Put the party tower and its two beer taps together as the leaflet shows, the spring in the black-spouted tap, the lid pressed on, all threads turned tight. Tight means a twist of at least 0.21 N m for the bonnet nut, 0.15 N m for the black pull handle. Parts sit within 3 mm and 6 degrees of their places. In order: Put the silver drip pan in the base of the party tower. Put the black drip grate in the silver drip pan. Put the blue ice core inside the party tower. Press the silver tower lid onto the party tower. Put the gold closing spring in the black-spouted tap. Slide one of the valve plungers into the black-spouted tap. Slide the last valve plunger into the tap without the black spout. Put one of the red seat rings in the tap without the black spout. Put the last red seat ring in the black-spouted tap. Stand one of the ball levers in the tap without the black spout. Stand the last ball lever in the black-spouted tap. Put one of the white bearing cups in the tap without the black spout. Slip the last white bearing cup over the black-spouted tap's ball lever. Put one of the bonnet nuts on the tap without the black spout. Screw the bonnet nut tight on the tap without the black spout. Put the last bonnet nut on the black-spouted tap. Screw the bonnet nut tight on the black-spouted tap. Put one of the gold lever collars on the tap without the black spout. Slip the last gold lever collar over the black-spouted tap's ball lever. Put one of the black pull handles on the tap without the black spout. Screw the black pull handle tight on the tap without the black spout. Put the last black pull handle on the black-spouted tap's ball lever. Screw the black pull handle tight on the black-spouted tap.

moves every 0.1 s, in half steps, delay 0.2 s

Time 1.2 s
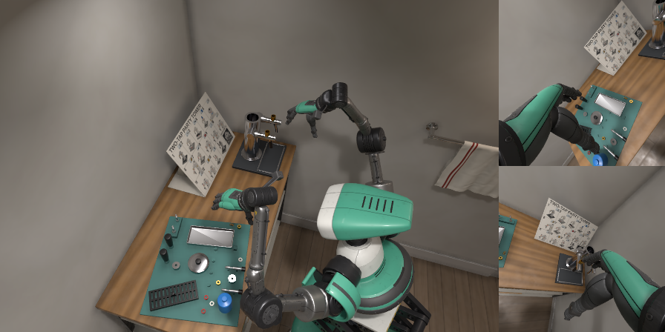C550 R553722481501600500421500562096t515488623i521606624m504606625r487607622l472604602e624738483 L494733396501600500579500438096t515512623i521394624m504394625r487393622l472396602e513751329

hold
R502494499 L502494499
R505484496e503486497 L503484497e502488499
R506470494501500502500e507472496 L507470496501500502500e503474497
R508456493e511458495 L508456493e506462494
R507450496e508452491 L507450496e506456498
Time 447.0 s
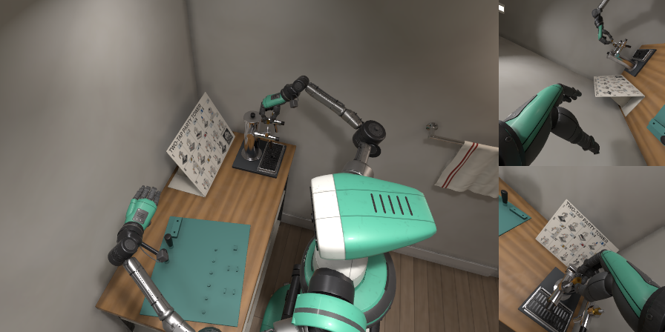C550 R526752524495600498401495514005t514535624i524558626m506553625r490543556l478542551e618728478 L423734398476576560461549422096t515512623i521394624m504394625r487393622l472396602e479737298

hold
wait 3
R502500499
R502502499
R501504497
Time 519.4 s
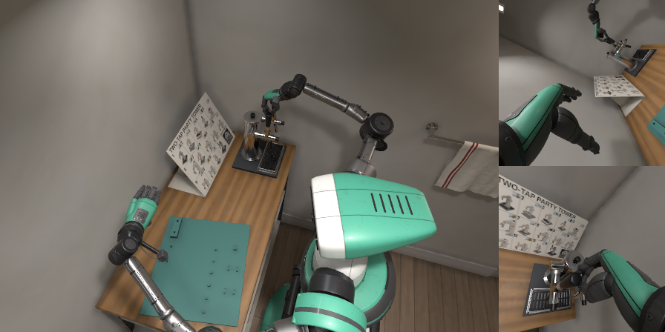C550 R527743526500600500427500569000t509543620i525561626m508552621r490543556l478542551e620715475 L424734399476576560461549422096t515512623i521394624m504394625r487393622l472396602e479737298

Rt507504497i500493497m500505501r500497503l501498503
Rt505480503i498507499m501518504r500497506l501497505
Rt506474504i501513500m501521504r499500507l501498508
Rt508472505i500514500r500500507
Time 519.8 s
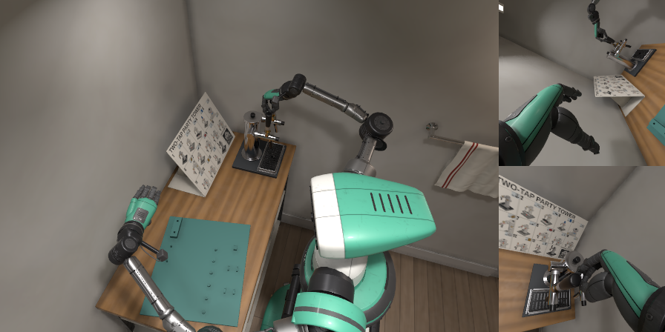C550 R527743526500600500428500569000t510545620i525559626m505553622r490543556l478542551e620715475 L424735399476576560461549422096t515512623i521394624m504394625r487393622l472396602e479737298

Rt507480502i500510500m500507500r500500504
Rt501495501i499503500m500501500r500499503
Rt499503500i500499500
Rt498506500m500499500
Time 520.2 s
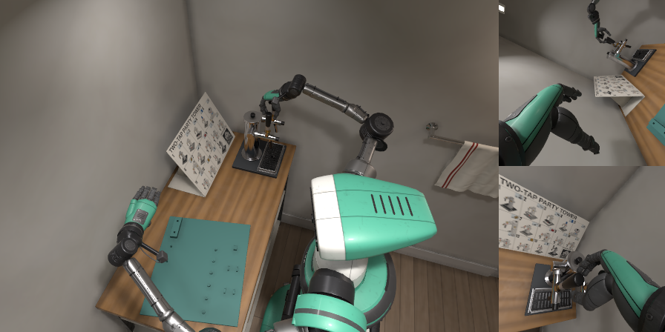C550 R527743524500600500427500569042t517517624i524573625m506574626r490541565l479539559e620715475 L423734398476576560462549422096t515512623i521394624m504394625r487393622l472396602e479737297

hold
R497496497500496500500t499502500i500499500
R492494494500488500500m500499499
R492496496500480500500t500502500m500498499
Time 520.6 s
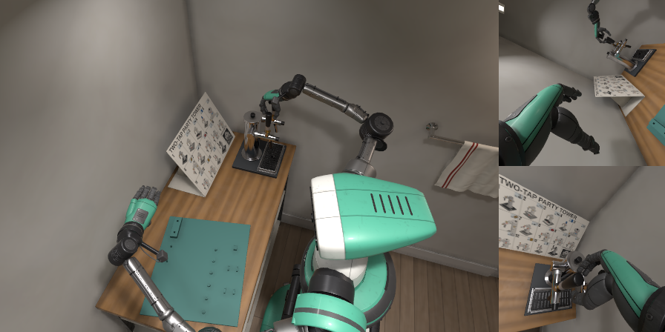C550 R527743525500600500427500569038t515520624i524572625m506574626r490540566l479539560e620715475 L424734398476576560461549422096t515512623i521394624m504394625r487393622l472396602e479737298

R496500499500472500500
R497500499500466500500
R499498498500464500500
R499498498500462500500
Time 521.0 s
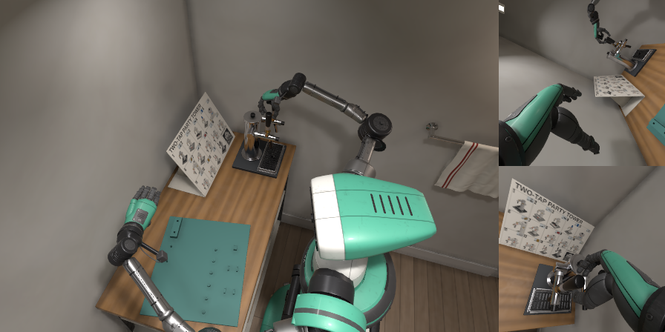C550 R525742524500600500419500559035t515521624i524572625m506572625r490540566l479539560e619717476 L423735398476576560461549422096t515512623i521394624m504394625r487393622l472396602e479737298

R500500500500462500500
R500500500500464500500
R500500500500468500500
R499500498500474500500
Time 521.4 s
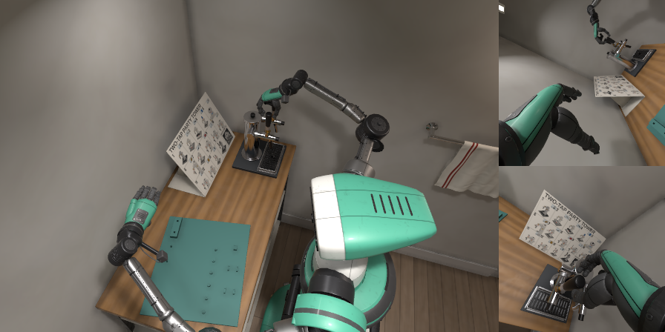C550 R525742524500600500406500535035t515522624i524572625m506572625r490540566l479539560e617719477 L424734398476576560461549422096t515512623i521394624m504394625r487393622l472396602e479737298

R500500500500482500500
R500498500500488500500
hold
hold
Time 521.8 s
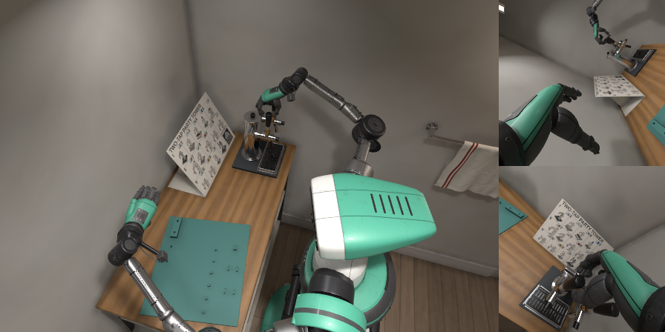C550 R525742524500600500401500517035t515522624i524572625m506572625r490540566l479539560e615721479 L423734398476576560461549422096t515512623i521394624m504394625r487393622l472396602e479737298

R502500499500500500500
hold
hold
hold
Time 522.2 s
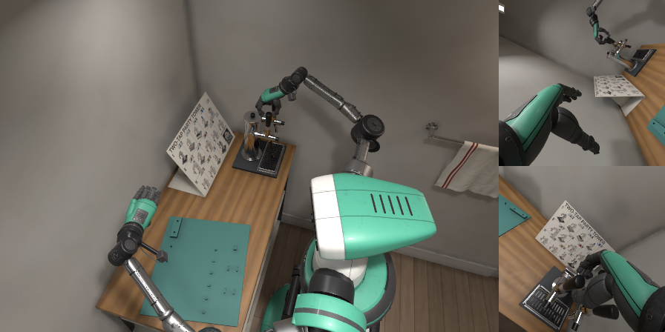C550 R525742524500600500401500514035t515522624i524572625m506572625r490540566l479539560e615721479 L423734398476576560461549422096t515512623i521394624m504394625r487393622l472396602e479737298

R499500498500488500500
R499500498500476500500
R499500498500470500500
R499500498500470500500
R501500497500470500500
